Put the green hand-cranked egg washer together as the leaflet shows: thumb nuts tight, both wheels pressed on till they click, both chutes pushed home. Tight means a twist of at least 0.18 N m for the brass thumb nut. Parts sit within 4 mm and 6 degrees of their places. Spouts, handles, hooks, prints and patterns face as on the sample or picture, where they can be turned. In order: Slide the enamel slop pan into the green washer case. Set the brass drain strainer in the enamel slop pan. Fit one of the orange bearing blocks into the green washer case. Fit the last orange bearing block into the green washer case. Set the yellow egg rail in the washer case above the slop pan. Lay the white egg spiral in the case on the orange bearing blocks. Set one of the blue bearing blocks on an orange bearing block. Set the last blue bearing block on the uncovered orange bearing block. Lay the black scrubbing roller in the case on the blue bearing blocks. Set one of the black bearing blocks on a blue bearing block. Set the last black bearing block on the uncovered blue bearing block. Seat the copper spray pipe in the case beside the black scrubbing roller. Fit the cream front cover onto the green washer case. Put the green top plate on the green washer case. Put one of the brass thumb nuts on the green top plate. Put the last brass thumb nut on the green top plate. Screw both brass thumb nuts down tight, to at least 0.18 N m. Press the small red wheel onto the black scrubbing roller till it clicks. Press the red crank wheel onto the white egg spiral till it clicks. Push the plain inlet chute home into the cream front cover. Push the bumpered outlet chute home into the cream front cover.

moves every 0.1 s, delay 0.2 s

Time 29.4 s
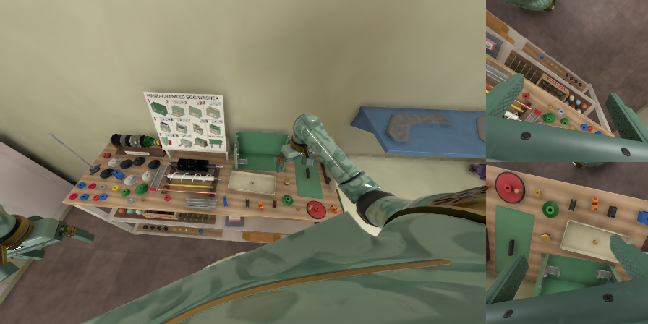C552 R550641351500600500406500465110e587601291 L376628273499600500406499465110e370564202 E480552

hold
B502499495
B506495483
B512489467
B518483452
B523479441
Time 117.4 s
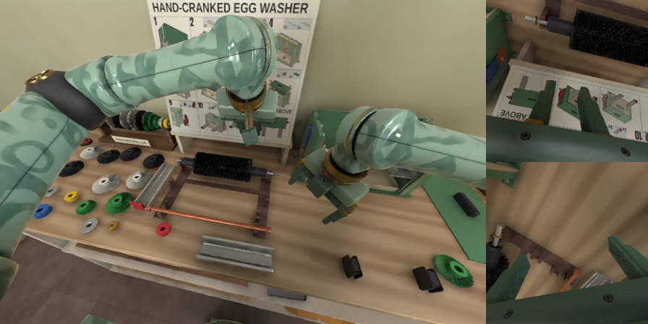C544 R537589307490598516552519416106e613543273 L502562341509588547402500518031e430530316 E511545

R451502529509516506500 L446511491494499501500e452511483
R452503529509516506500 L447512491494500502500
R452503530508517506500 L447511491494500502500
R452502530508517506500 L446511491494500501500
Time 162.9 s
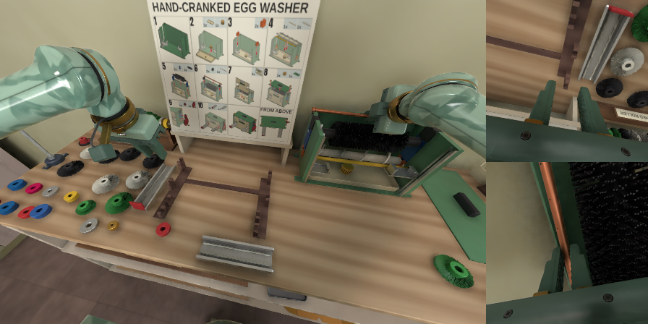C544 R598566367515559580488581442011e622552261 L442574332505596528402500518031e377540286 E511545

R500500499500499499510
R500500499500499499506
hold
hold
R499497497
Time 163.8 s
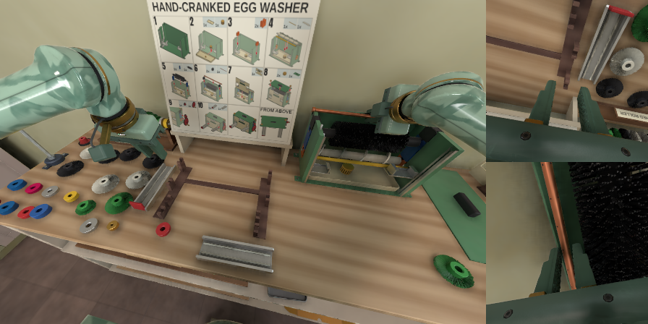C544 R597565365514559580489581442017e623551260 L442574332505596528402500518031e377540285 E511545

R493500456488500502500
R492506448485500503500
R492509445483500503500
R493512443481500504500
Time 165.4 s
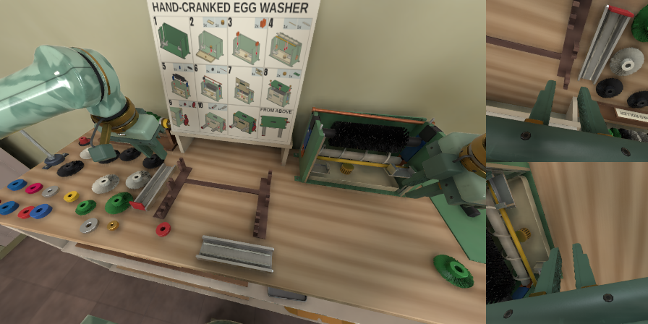C544 R590574303506595531483531406017e635540235 L442574332505596528402500518031e377540286 E511545

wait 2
B500495500
B500485500
B500474500
B500465499
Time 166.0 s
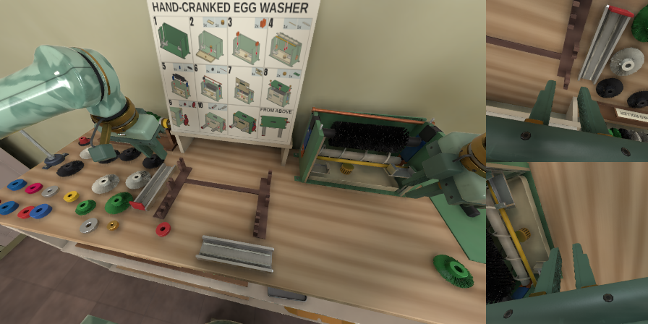C544 R590574303506595530483531406017e635540235 L442574332505596528402500518031e378540285 E511545

B499456499
B499449500
B499444500
B500441499
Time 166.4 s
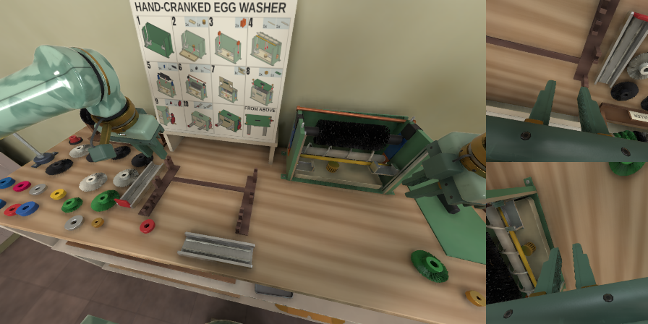C544 R590574303506595530483531406017e635540235 L442574332505596528402500518031e378540285 E511545

B500440499
B499441499
B499444500
B499448500
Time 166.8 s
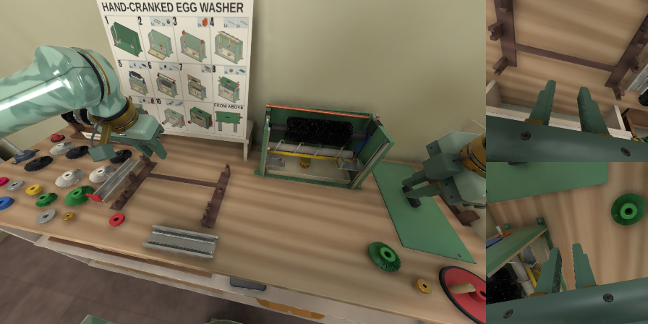C544 R590574304505595530483531406017e635540235 L442574332505596528402500518031e377540285 E511545

B500454499
B500462499
B500472500
B500483500
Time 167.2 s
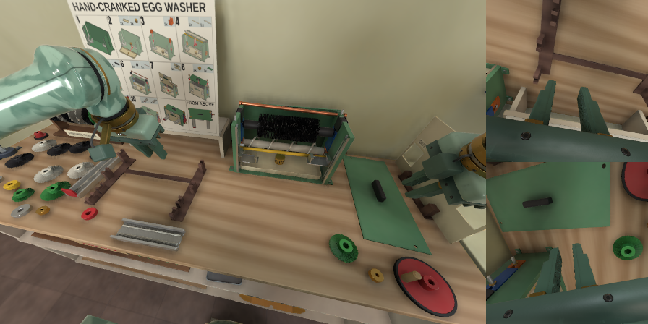C544 R590574304505595530483531406017e634540235 L442574332505596528402499518031e377540286 E511545

B500493500
hold
hold
hold
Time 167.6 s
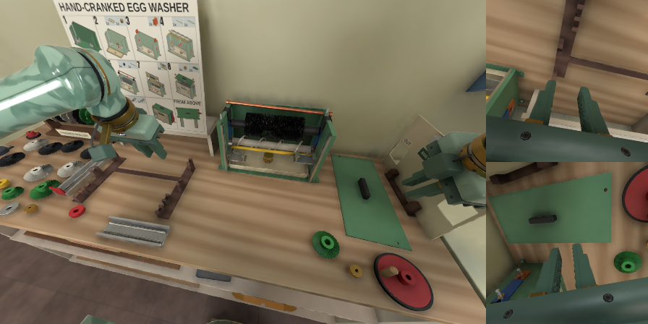C544 R590574304505595530483531406017e634540235 L442574332504596528402499518031e377540286 E511545

hold
hold
hold
R502498501501502501530
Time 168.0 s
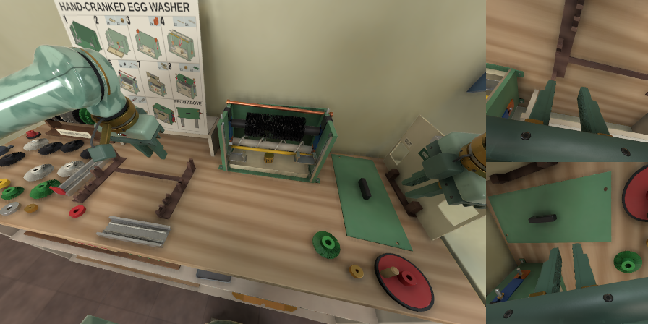C544 R590574304505595530483531406017e635540235 L442574332505596528402500518031e377540286 E511545

R504496502502505502500
R506495504502507503500
R508493505503510503500
R511491507504513505500
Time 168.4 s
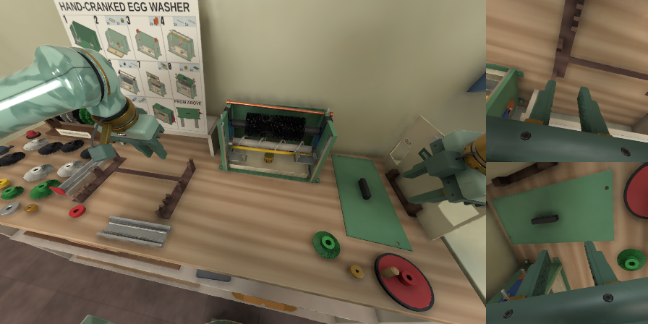C544 R591573304505595532478532408047e635540235 L442574332505596528402500518031e377540286 E511545

R513489508505515506500
R513488509506516506500
R514488509506516506500
R514488509506516506500
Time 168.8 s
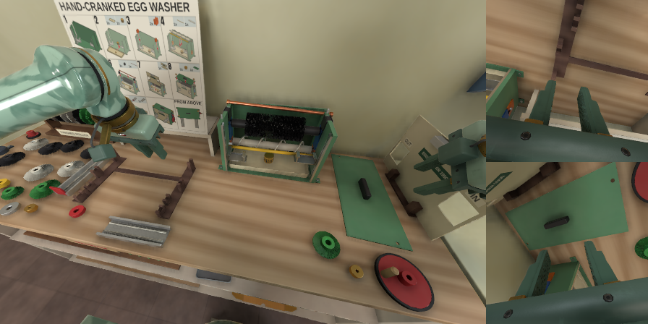C544 R596570308505593536458535416047e635539233 L442574332505596528402500518031e377540286 E511545

R515489509505517507500
R515490510505517507500
R515490510506516507500
R515490510506516507500
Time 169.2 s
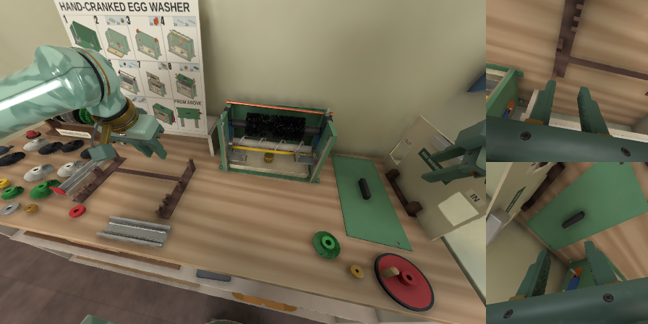C544 R602565312505591542435535432047e636539231 L442574332505596528402500518031e377540286 E511545

R515491510506516508500
R515492510506516508500
R516493509506516508500
R516493510506516508500
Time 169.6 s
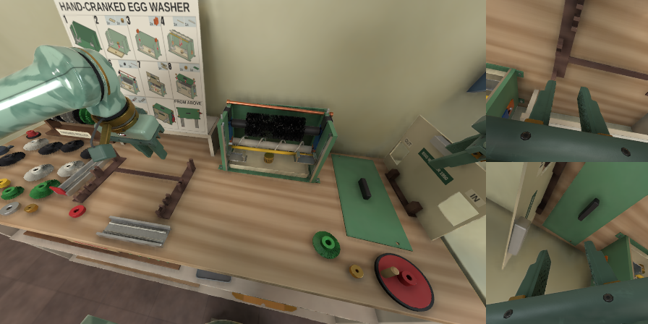C544 R609561317506587548418532453047e636538229 L442574332505596528402500518031e377540286 E511545

R516493510506516508500
R516494510506516508500
R517495510506516509500
R517495511506515509500
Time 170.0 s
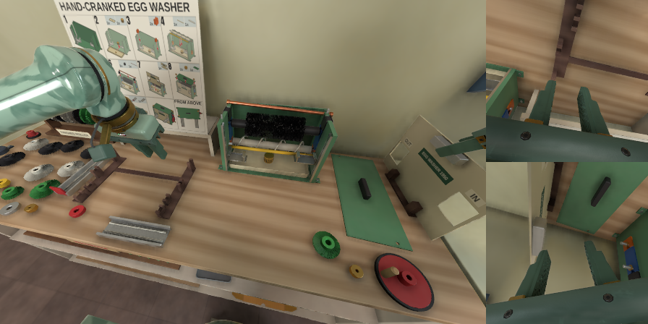C544 R615559321508584554406524477047e636538228 L442574332505596528402500518031e377540285 E511545

R517495511506515509500
R515496510506514508500
R514497509506513508500
R513498507505511507500
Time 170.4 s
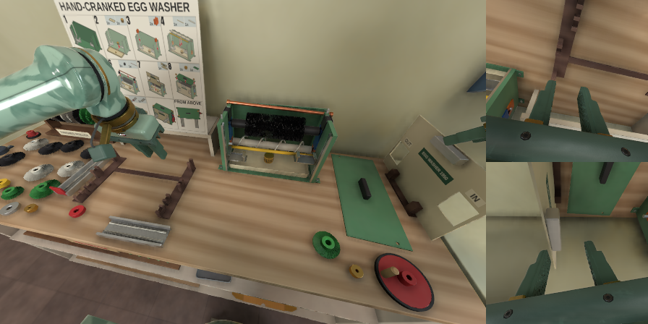C544 R623557326510580559401512500047e636539228 L442574332505596528402500518031e377540285 E511545

R511498505504509505500
R507498504503506503500
R504499503502504502500
R502499501
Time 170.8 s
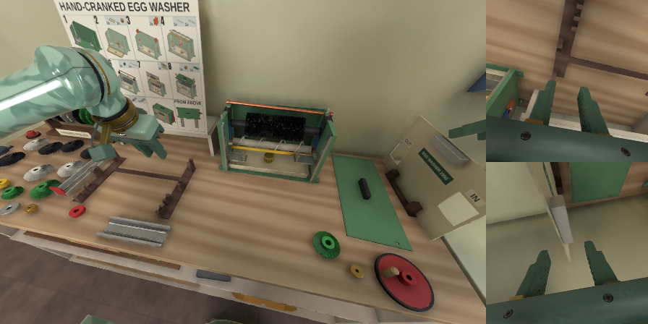C544 R628556329512577562401502516047e636539228 L442574332505596528402500518031e377540285 E511545

hold
R500499499500500500500
hold
R499500500
R495501504
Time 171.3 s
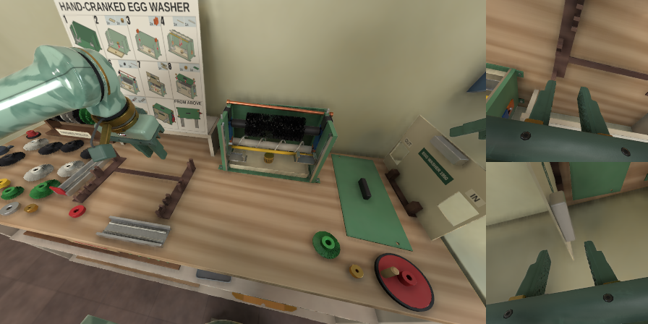C544 R629556330512577563402500519047e636539229 L442574332505596528402500518031e377540286 E511545

R491503510
R485505516
R479506521
R474508527
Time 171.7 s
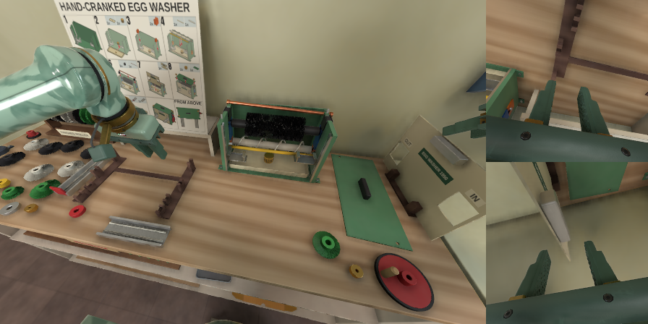C544 R626557333512577563402500519047e636540231 L442574332505596528402500518031e377540286 E511545

R470509532e489501534
R466511536
R464510537
R464511537
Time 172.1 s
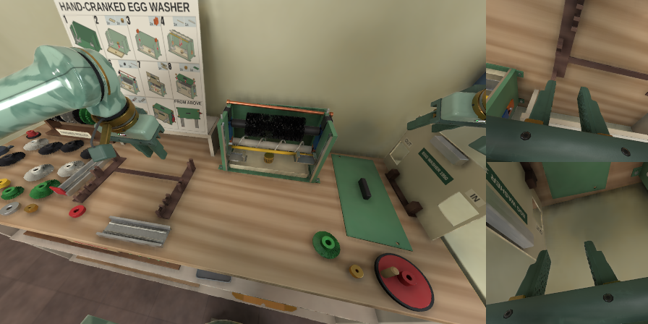C544 R614561345512577563402501519047e632541243 L442574332505596528402499518031e377540286 E511545

R465511536
R467510534
R470508531
R474506524
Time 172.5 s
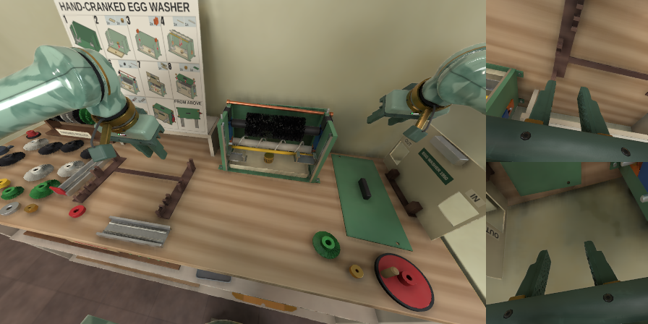C544 R599566361512577563402501519047e623542261 L442574332505596528402499518031e377540286 E511545

R478504517
R479502511
R480500506
R483499503
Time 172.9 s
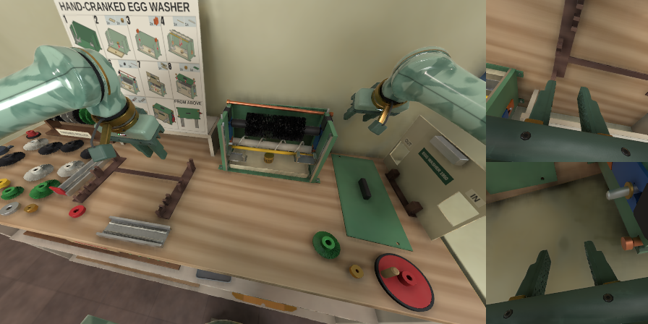C544 R589569370512577563402501519047e614543272 L442574332505596528402499518031e377540285 E511545

R487499502
R491499501
R495500501
R496500500
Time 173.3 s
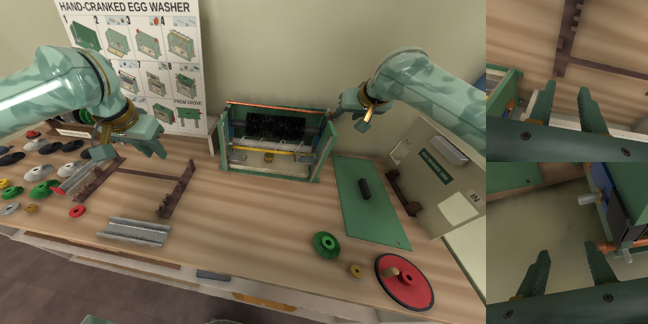C544 R582569372512577563402501519047e610543275 L442574332505596528402500518031e377540286 E511545

R496500500
R495499500
R495499500
hold
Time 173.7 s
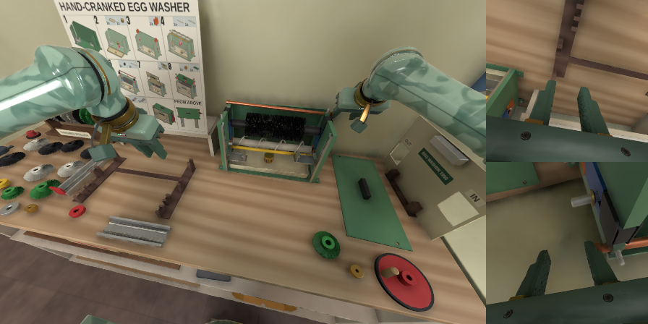C544 R580569372512577563402501519047e609543276 L442574332505596528402500518031e377540286 E511545

hold
hold
R507497498
R514495494
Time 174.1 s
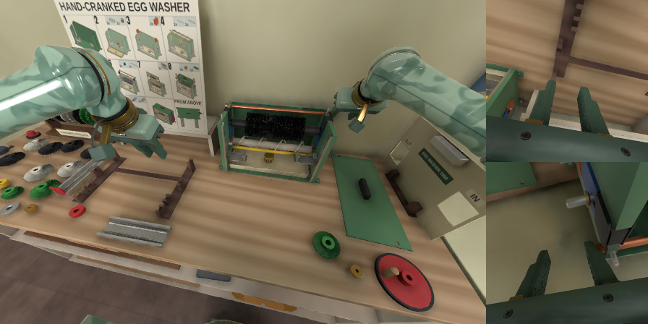C544 R579569372512577563402501518047e608543277 L442574332505596528402500518031e377540285 E511545

R522493489
R528492483e521496480
R533491474e527495472
R537490466
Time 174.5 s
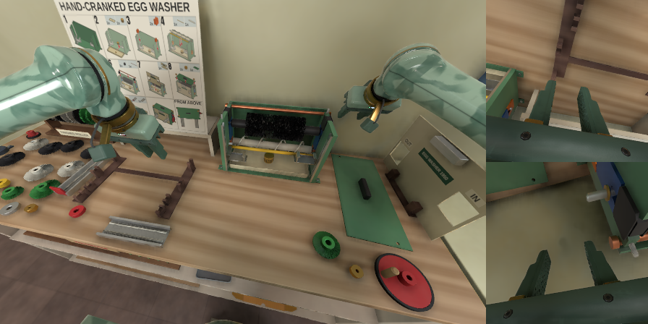C544 R586567369512577563402501518047e612543274 L442574332505596528402500518031e377540285 E511545

R539489462
R540489461
R540490461
R540490461
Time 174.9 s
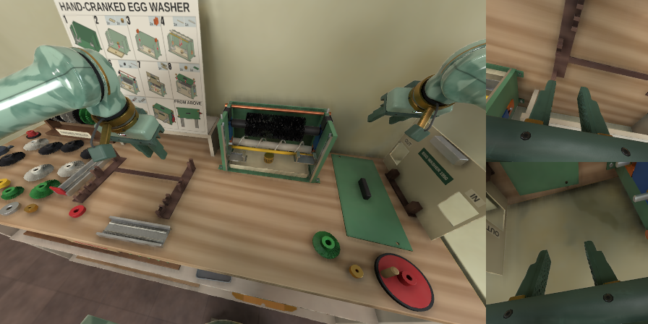C544 R602563355512576563402501518047e624541260 L442574332505596528402500518031e377540285 E511545

R538490462
R535490465
R530492470
R524493476
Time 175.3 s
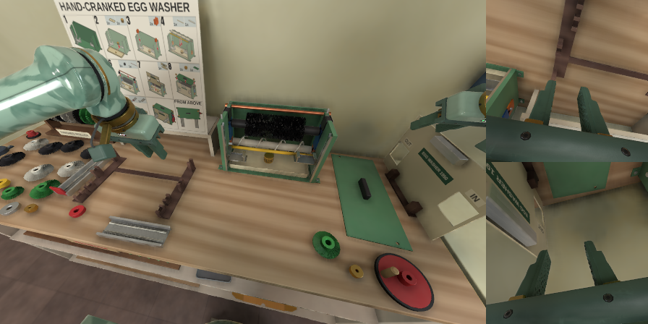C544 R618559339512576563402501518047e633541242 L442574332505596528402500518031e377540286 E511545

R517495483
R511497489
R505499495
R502499498
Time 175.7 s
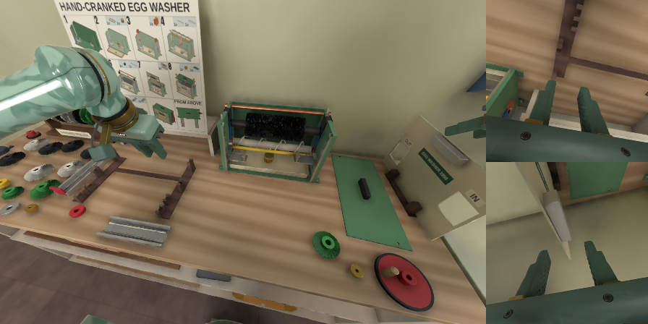C544 R628556330512577563402501518047e636540230 L442574332505596528402500518031e377540286 E511545

hold
hold
R499506500500500499500
R498513501500500498500
R498520501
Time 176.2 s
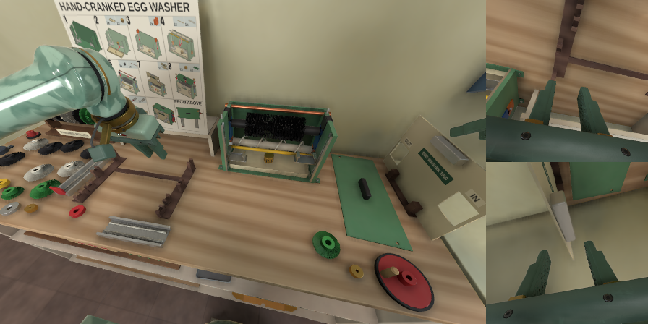C544 R629556330512577563402501519047e636539228 L442574332505596528402500518031e377540286 E511545

R498522500500500499500
R499520500
R500516500
R500512499
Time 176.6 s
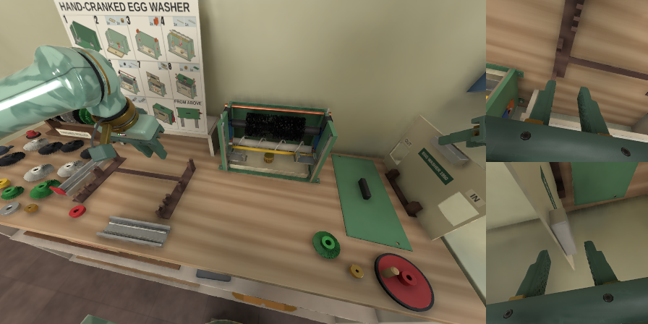C544 R628564330514577563402503518047e636541227 L442574332505596528402500518031e377540285 E511545

R500509499
R500504499
hold
hold
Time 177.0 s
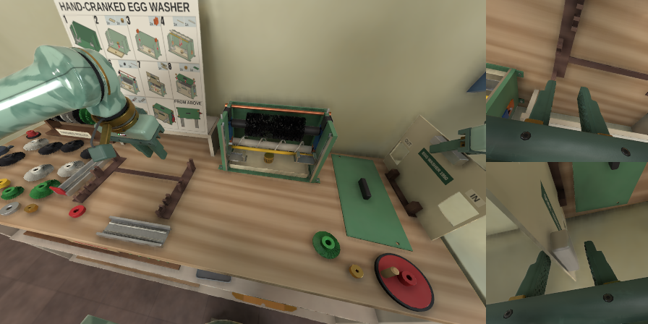C544 R628569330514577563402503518047e636543226 L442574332505596528402500518031e377540286 E511545

R500500499500500500460
R500500500500500500460
R500499500500500500474
hold
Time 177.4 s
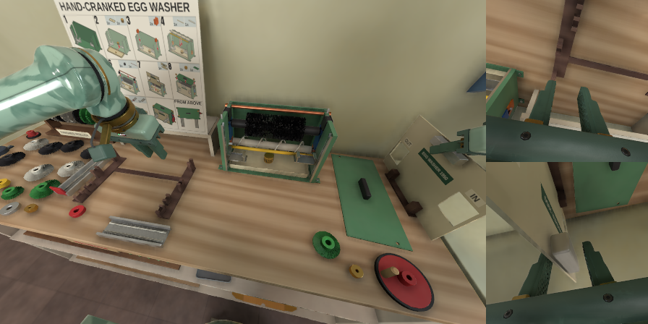C544 R628570330514577563402503518026e636543226 L442574332505596528402500518031e377540286 E511545

R500495500
R500489499
R499479499500499499500
R497470499500498499500
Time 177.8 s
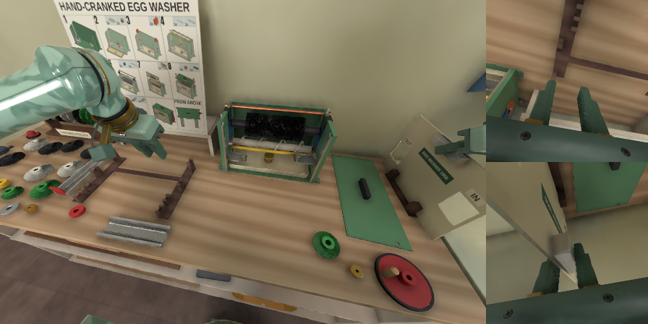C544 R628569330514577562402503518020e636543226 L442574332505596528402500518031e377540285 E511545

R492462498500496499500
R485458496499492500500
R478455494497487499500e498486511
R473453493497484499500e496483516
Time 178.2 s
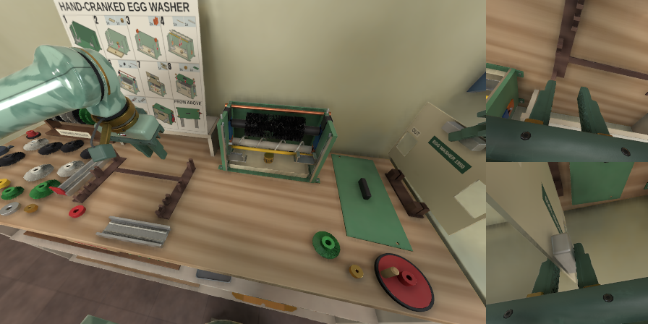C544 R626557329512578562401504514020e636540229 L442574332505596528402499518031e377540285 E511545

R470450493496482499500e494480519
R469449492496481499500
R468450492497482499500
R467453493497482499500
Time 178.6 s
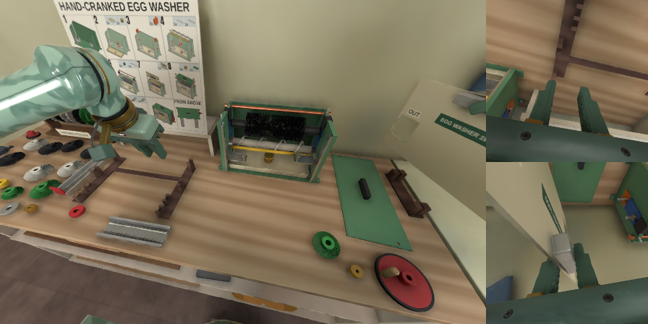C544 R615537327498582557401505490020e634533236 L442574332505596528402499518031e377540285 E511545

R464457496497481499500
R460463499498480500500
R456470503499481500500
R454477506499481501500
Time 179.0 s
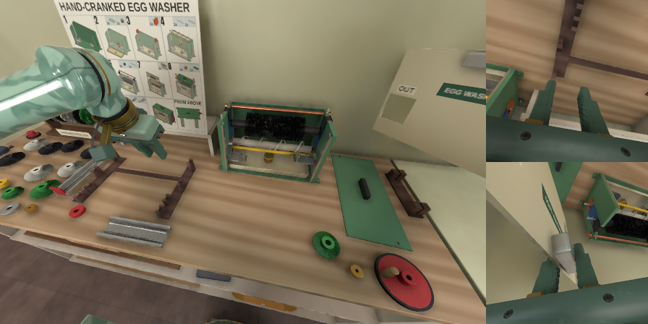C544 R601519324484586549407504463020e629522246 L442574332505596528402499518031e377540286 E511545

R451486510500481501500
R447493513501481502500
R445498515501481503500
R445501516501482503500
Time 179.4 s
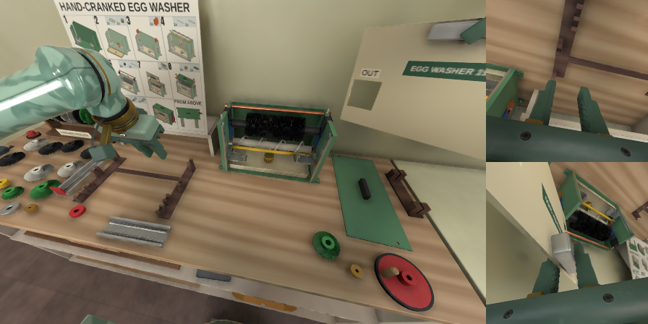C544 R580511328470586542422502438020e621515257 L442574332505596528402499518031e377540286 E511545

R445502517501482502500
R445502517501482502500
R445502517501482503500
R445502516501482503500
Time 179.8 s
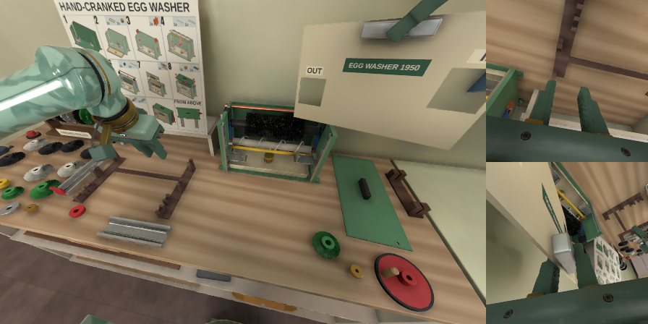C544 R557512335456584532442500419020e610514270 L442574332504596528402499518031e377540285 E511545

R447502516501482503500
R450502515501483503500
R456503513501485503500
R464503510501488502500
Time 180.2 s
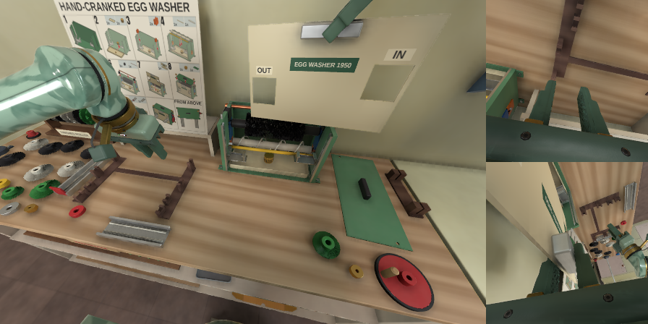C544 R534513342445582519466499406020e593515282 L442574332505596528402499518031e377540285 E511545

R475506507501492501500
R487508503
R496507501501499501500
hold
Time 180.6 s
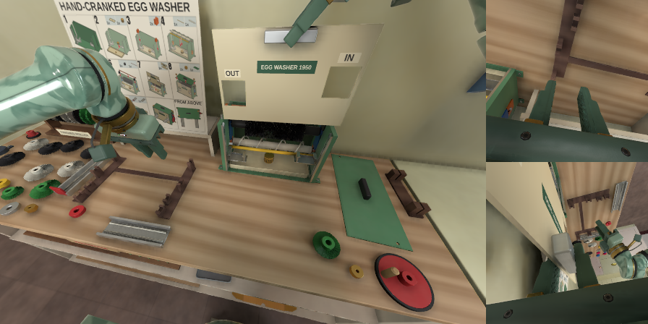C544 R520516346441580510482499402020e578514287 L442574332505596528402500518031e378540285 E511545

R501499499500500500500
hold
hold
R501502499
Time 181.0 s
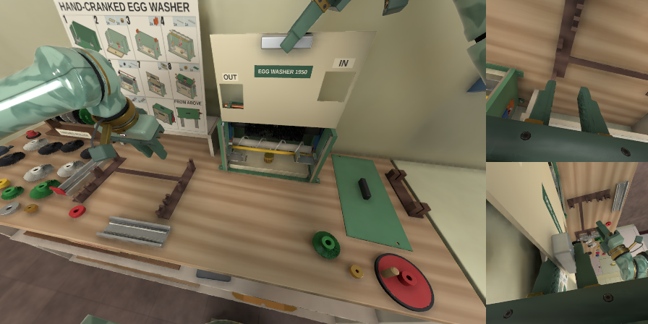C544 R519518347441580510482500402020e578516288 L442574332505596528402500518031e377540285 E511545

R501507499
R500508499
R499506499
R499506499
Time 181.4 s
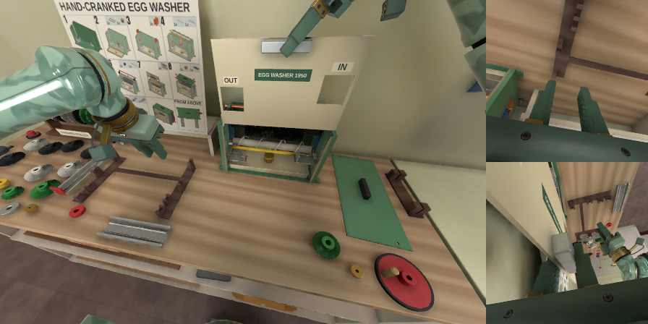C544 R519520347441580511482500402020e579518288 L442574332505596528402500518031e377540285 E511545

R500506499
R501507499501500501500
R502507498501500502500
R504510498500500502500
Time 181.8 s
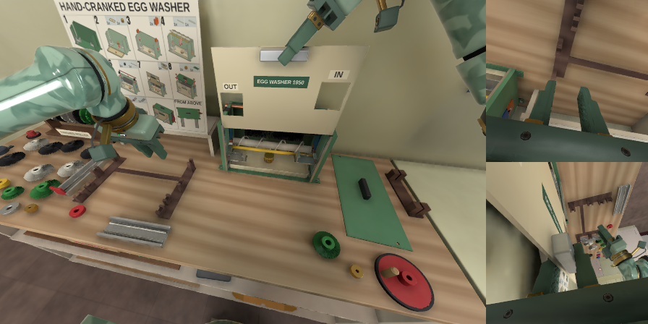C544 R519523347441580511482500402020e580521289 L442574332505596528402500518031e377540285 E511545

R504514498500500502500
R503517498
R503519498500499502500
R502525499
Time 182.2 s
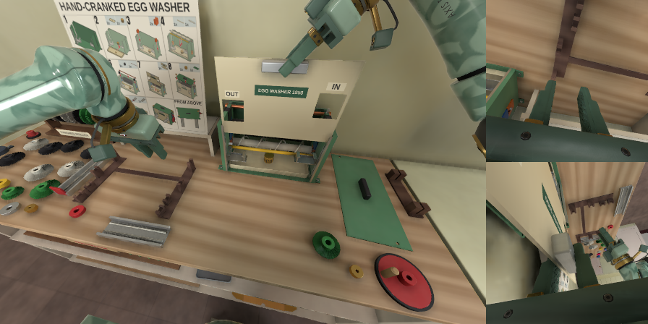C544 R520529347438578511482500402020e584526289 L442574332505596528402500518031e377540285 E511545

R501531499
R500537499e506532499
R500539499
R500540499500500500500
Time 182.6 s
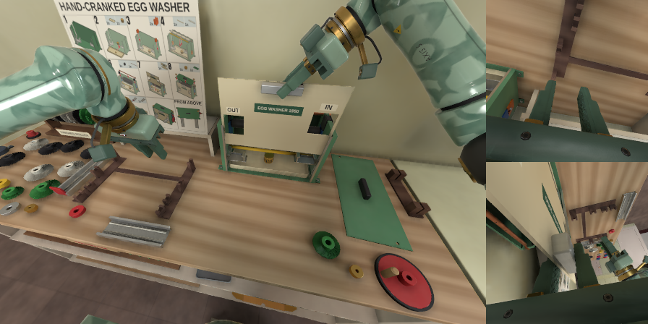C544 R521542346437577511483500402020e588536288 L442574332505596528402500518031e377540285 E511545

R501539498
R501536498
R500531499
R500523499
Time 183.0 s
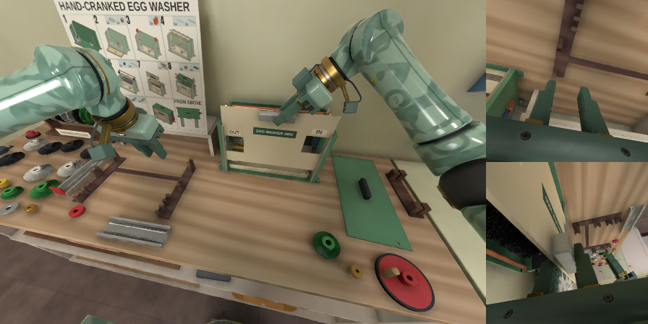C544 R521559346437577511483500402020e590549287 L442574332505596528402500518031e377540285 E511545

R501515499
R501509499
R501506499
R500503499
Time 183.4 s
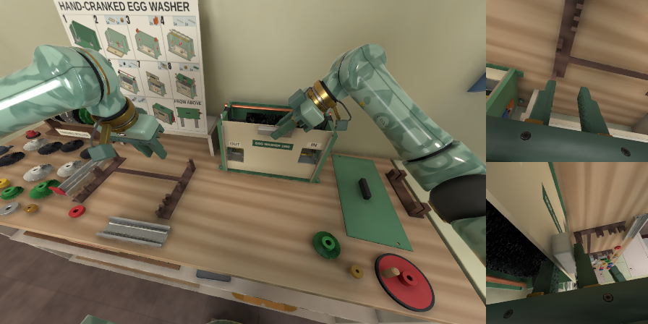C544 R521569346437577511483500402020e591557285 L442574332505596528402500518031e377540285 E511545

hold
hold
R500500499500500500517
hold
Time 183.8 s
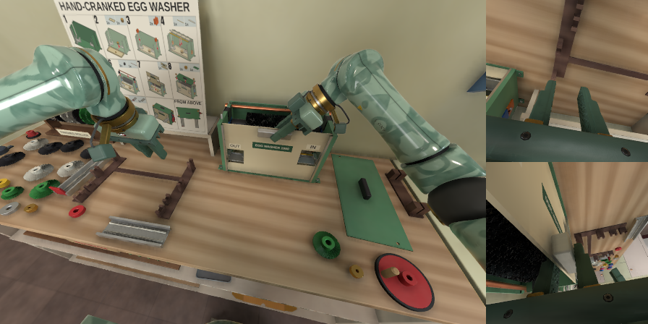C544 R521570346437577511483500402020e591558285 L442574332505596528402500518031e377540285 E511545

hold
hold
R501496499
R504490499
R509483498
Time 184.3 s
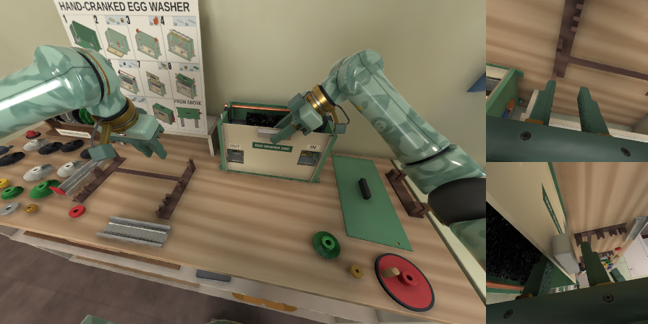C544 R521570346437577511483500402037e591558285 L442574332505596528402500518031e377540285 E511545

R517478496500500499500
R528478494500501497540
R540481491499501496540
R549485489498501495540
